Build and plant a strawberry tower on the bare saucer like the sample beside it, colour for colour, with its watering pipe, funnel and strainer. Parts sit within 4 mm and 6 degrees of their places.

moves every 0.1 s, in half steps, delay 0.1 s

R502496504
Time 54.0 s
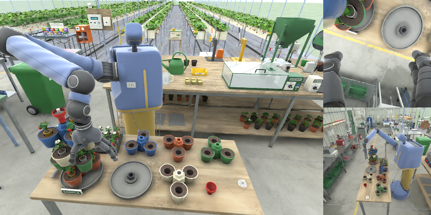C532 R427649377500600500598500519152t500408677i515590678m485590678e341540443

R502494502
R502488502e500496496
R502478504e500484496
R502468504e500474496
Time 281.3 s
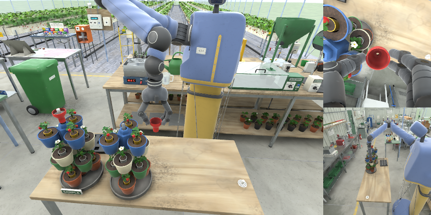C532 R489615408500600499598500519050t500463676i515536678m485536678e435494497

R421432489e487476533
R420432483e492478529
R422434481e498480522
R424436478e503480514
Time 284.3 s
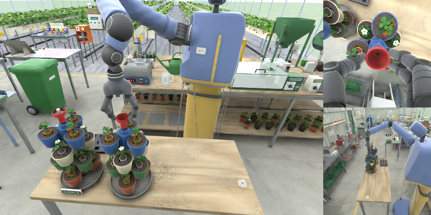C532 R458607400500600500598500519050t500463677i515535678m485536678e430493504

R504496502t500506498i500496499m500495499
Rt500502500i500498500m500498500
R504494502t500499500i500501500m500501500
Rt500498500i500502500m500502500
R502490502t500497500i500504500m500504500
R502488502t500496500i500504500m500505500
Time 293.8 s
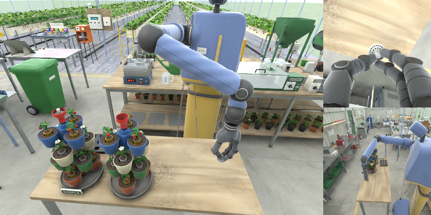C532 R573659394500600499598500520000t500487676i515515678m485505676e485531448

R418428503
R418430505e439452537
R418430505e439452541
R418430505e443450543
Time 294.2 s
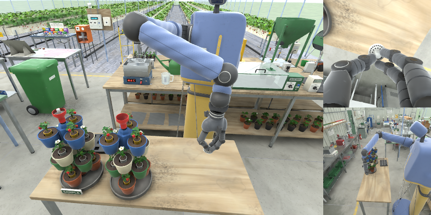C532 R554644395500600499598500520000t500487676i515515678m485505676e470521457

R416432503e460428546
R414430503e462424549
R414432505e454446550
R414434505e448464551
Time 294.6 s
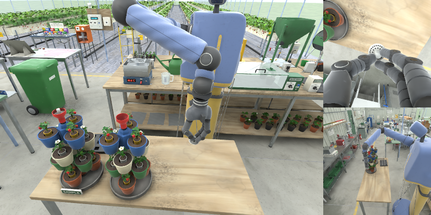C532 R538631396500600499598500520000t500487676i515515678m485505676e462509465

R412434503e454468548
R412434503e456468550
R412436503e460470548
R412438505e466466549
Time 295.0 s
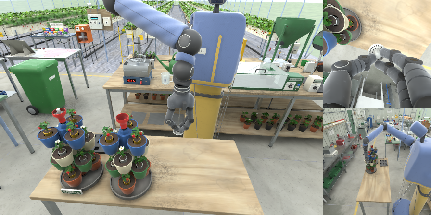C532 R518618397500600499598500520000t500487676i515515678m485505676e451500477

R412440505e480446552
R412440505e486446549
R410438504e480462546
R408442504e475478542
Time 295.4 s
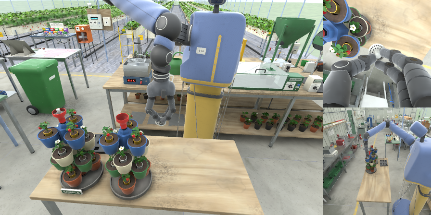C532 R498605397500600500598500520000t500487676i515515678m485505676e445489489

R404446504e475484540
R404448504e479484536
R406452506e483486532
R412456505e486490527
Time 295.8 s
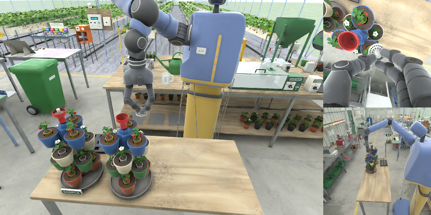C532 R477594398501600500598499520000t500487676i515515678m485505676e439485500

R426472504e489498517
R446486503e493504507
R466498503e494506501
R488500503
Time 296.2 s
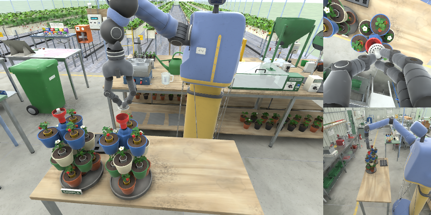C532 R460587399501600500598500520000t500487676i515515678m485505676e436483505

hold
hold
hold
hold
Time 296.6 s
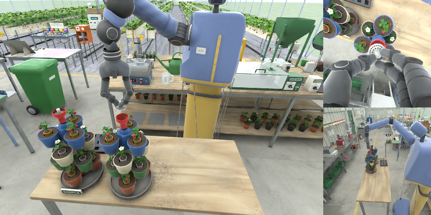C532 R458588399500600500598500520000t500487676i515515678m485505676e435483506

R504496502
R506496501
hold
R506498501
hold
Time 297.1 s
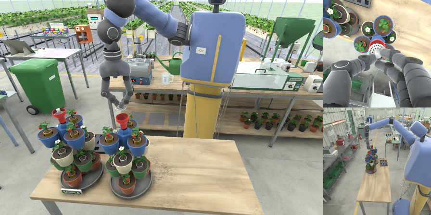C532 R458588399500600500598500520000t500487676i515515678m485505676e435483506

hold
R504518500
R506540499
R504546500t500504499i500490496
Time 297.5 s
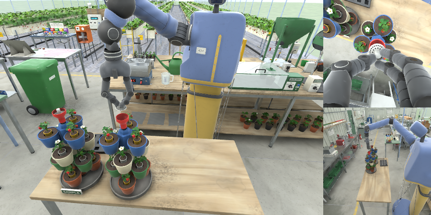C532 R459589399500600500598500520000t500487676i515515678m485505676e435483505

R504534500
R504526502
R506522503
R504520504
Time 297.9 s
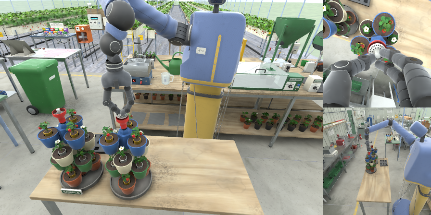C532 R459599398500600500598500520001t500486676i515514678m485505676e433489503

R504520504
R502512502
hold
hold
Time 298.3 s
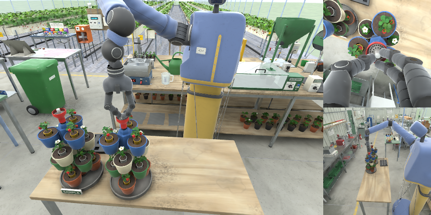C532 R459603399500600500598500520001t500486676i515514678m485505676e432491503

hold
hold
Rt500504498i500493497
R504494502t500501499i500498499
Rt500499500i500501500m500501500
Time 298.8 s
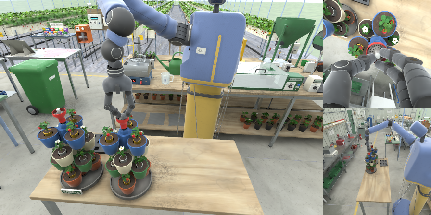C532 R459603399500600500598500520001t500486676i515514678m485505676e432491503

R504494502t500498500i500502500m500503500
R504492502t500497500i500503500m500504500
R504490502t500496500i500504500m500505500e507496493
R504486502t500488500i500511500m500516502
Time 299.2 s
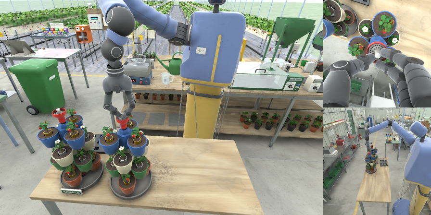C532 R459602399500600500598500520006t500483676i515517678m485508675e433490503

R504478502t500481500i500519500m500523502
R502462502t500478500i500521500m500524502
R504444500i500515500m500520501
R505424492
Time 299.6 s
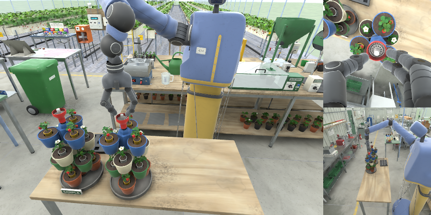C532 R459596398500600500598500520048t500463676i515536678m485531678e434486504

R508412481m500507500e537464487
R512408471e558446479
R513408463e572438474
R513412463e570452470
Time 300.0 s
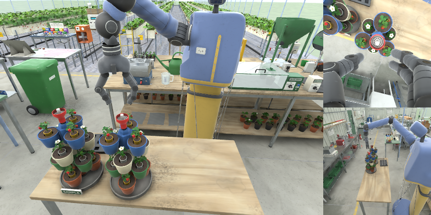C532 R460578394500600500598500520060t500458676i515541678m485540678e445475502

R511422467e558470469
R506438473
R502456482
R503476492
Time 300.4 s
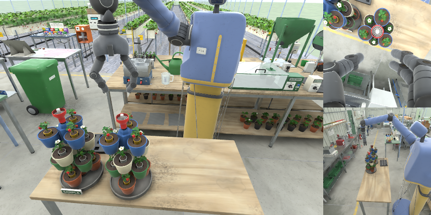C532 R461563386500600500598500520060t500458676i515541678m485540678e455469498

hold
hold
hold
hold
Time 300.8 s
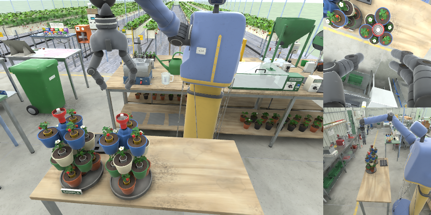C532 R461561386500600500598500520060t500458676i515541678m485540678e455468498

hold
hold
hold
hold
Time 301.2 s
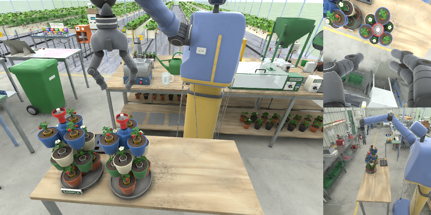C532 R461561386500600500598500520060t500458676i515541678m485540678e455468497

hold
hold
hold
hold
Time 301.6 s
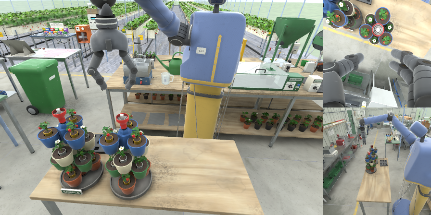C532 R461561386500600500598500520060t500458676i515541678m485540678e455468497

hold
hold
hold
hold
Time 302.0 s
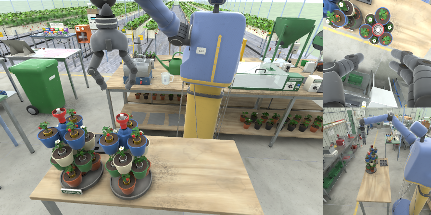C532 R461561386500600500598500520060t500458676i515541678m485540678e455468497

done
